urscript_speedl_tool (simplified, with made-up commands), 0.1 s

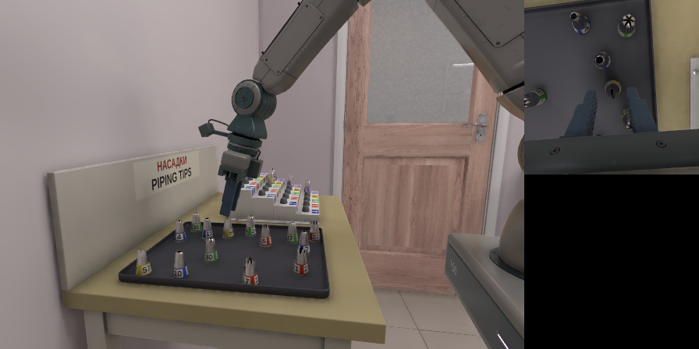R -71 163 590, -25 97 4, 18 1 98, 33. Camera 233, 0 16 99, 100 1 0

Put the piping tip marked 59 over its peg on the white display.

speedl(in_tool([-0.023, 0.007, 0.132, 0.00, 0.02, 0.00]), a=5)
rq_move(178)
